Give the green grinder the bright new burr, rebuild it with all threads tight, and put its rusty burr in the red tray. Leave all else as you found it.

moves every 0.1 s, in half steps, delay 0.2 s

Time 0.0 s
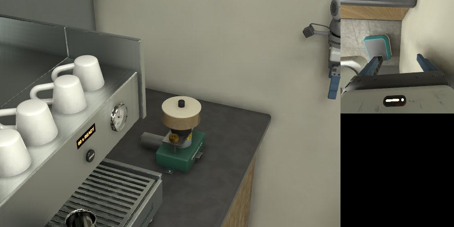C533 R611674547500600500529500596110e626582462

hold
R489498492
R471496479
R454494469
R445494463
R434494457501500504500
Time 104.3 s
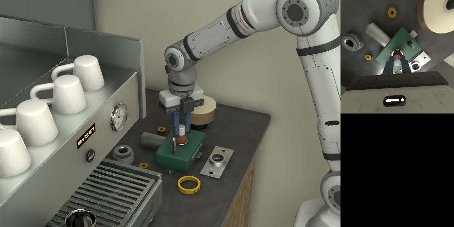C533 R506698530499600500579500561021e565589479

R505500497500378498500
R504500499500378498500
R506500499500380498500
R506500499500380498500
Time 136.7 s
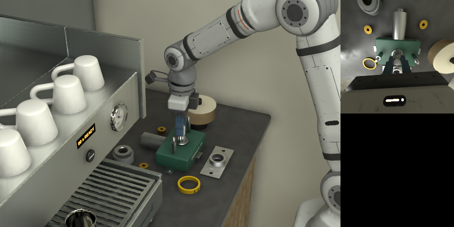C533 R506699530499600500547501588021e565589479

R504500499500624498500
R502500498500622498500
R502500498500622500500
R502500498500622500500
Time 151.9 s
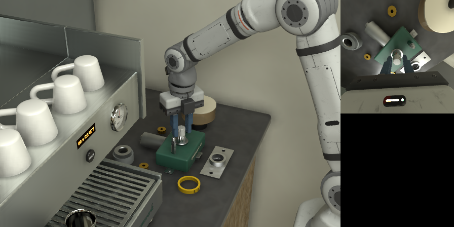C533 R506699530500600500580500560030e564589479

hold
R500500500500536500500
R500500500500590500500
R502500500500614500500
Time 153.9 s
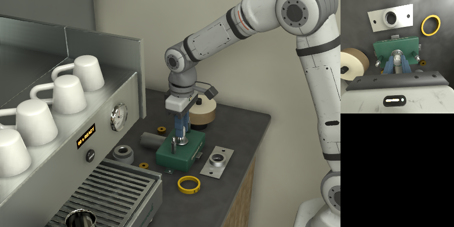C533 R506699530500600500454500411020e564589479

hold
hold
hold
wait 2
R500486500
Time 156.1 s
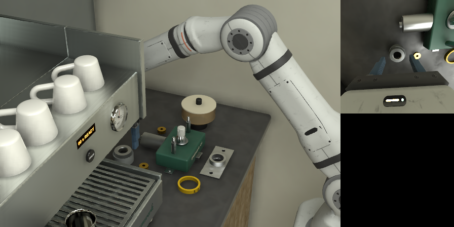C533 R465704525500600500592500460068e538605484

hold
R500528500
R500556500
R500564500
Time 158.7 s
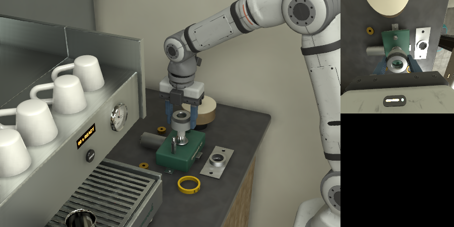C533 R506692530500600500592500460057e567587477

R500516500
R500536500
R500548500
R500548500
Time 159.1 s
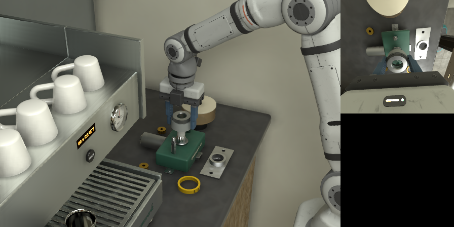C533 R506693530500600500592500460057e566588477

R500542500
R500536500
R500520500
hold
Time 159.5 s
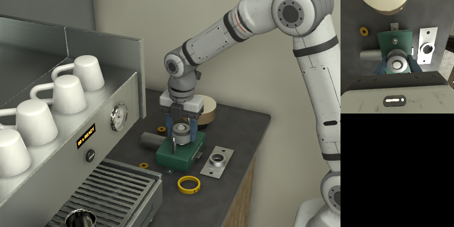C533 R506704530500600500592500460057e562590481

hold
R500502500500500500511
hold
hold
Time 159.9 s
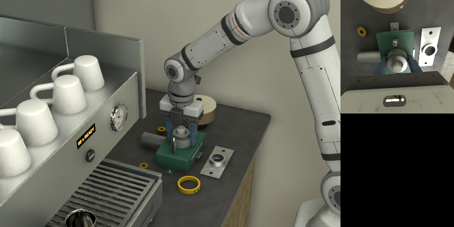C533 R506706530500600500592500460057e561591482

hold
hold
hold
R500486500
R500462500
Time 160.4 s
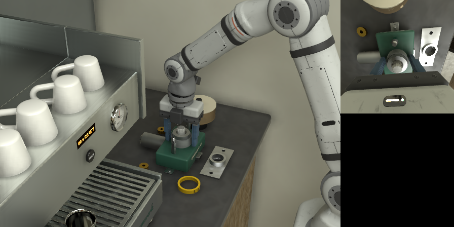C533 R506707530500600500592500460068e561591482

R503440494
R504426486
R506434460
R507454426
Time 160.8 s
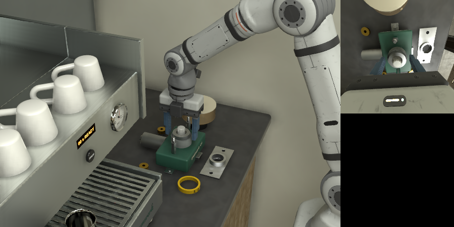C533 R506698529500600500592500460068e566588477

R512484399
R514514385
R515548393
R509578414
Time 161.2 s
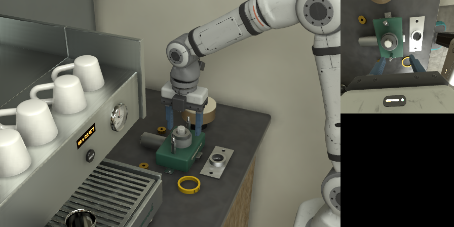C533 R508690512500600500592500460068e574583466

R507588444
R504574474
R501546492
R500518498
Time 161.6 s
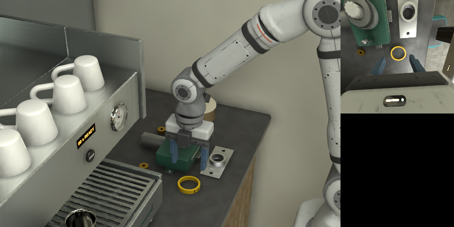C533 R510706496501600500592500460068e569584465

hold
hold
hold
hold
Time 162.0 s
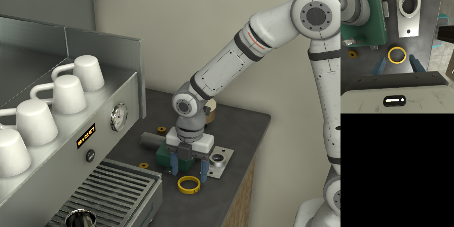C533 R510710496500600500592500460068e568585466

R502518500
R502536498
R500538500
R500528500500500502495
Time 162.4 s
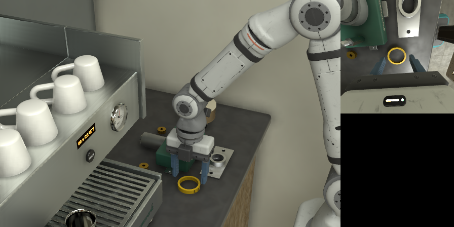C533 R511714496501600500592499460068e565586467

R500516500
R500506500
R500502500500500500495
hold
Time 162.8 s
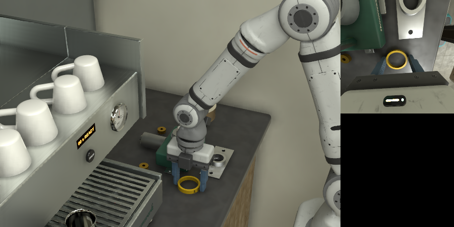C533 R510718496500600500592500460063e563587469

R500500500500500500495
hold
hold
hold
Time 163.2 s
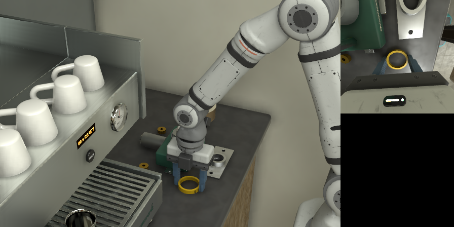C533 R510718496500600500592500460058e563587469

R500472500
R499440504
R500406516
R497392534
R492402564
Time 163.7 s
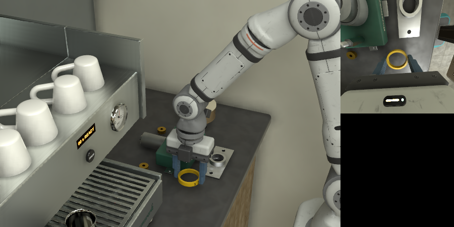C533 R510709496500600500592500460058e567585467

R488428591
R486462613
R486490619
R489510595
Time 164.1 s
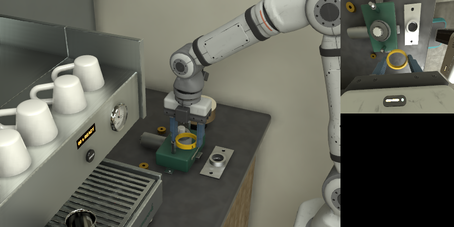C533 R508690515500600499592500460058e573584469

R492518564
R495514530
hold
hold
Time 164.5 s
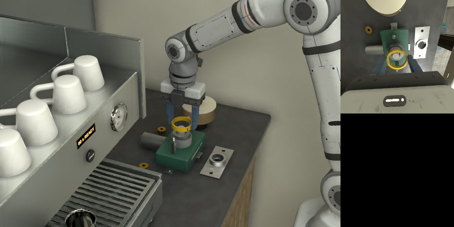C533 R506693530500600499592500460058e567587477

hold
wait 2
R500502500
R500508500
R500520500
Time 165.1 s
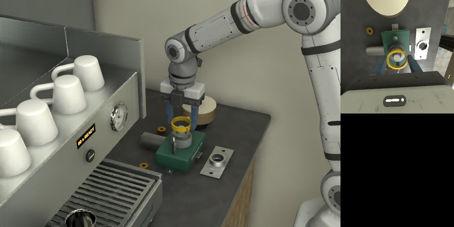C533 R506693530500600500592500460058e567587477

R500532500
R500534500
R500530500
R500518500
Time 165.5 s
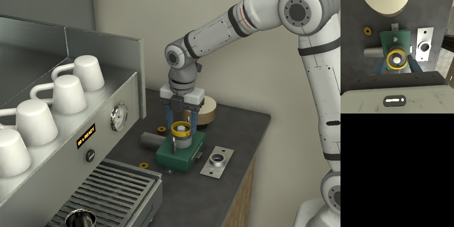C533 R506699530500600500592500460058e565589479

R500506500
hold
hold
R500502500500500500510
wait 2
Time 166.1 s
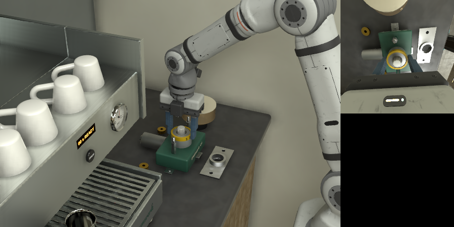C533 R506701530500600500592500460058e564589480

hold
hold
hold
R502486500500494500500
R504464499500484500500
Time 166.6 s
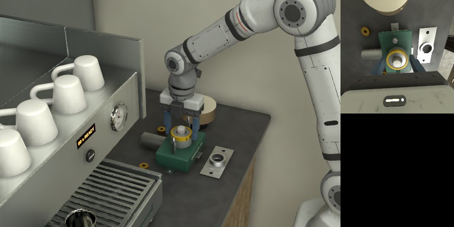C533 R506701530500600500592500460068e564589480

R522452491500460500495
R550456479500426500500
R578474470500404500500
R593496464500398500495
